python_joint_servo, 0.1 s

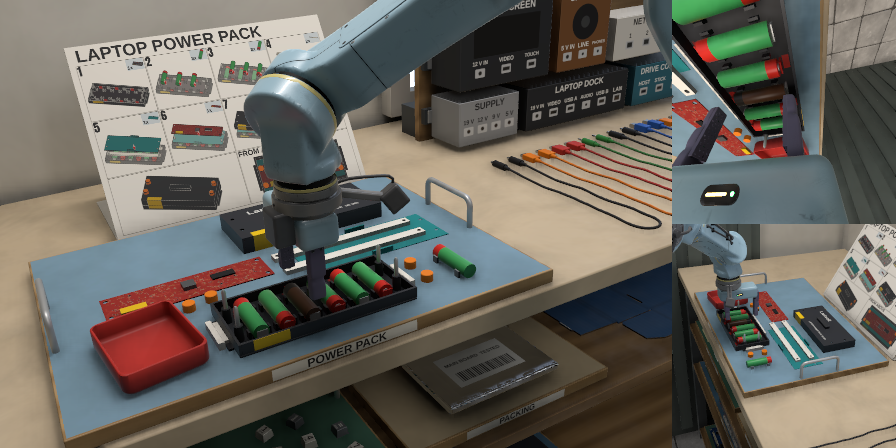R joints -25 24 19 101 -27 67 -60, 435 305 66, -1 0 -100, -100 2 1, 71. Torso joints 399. Base. Camera -128 553 416, 82 -40 -42, -47 -88 -6
arm.servo_j([-0.438, 0.420, 0.325, 1.763, -0.465, 1.161, -1.051])
arm.gripper.move(0.071)
torso.move(0.399)
base.move(0.000, 0.000, 0.000)

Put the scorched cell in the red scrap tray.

arm.servo_j([-0.444, 0.420, 0.327, 1.765, -0.464, 1.160, -1.043])
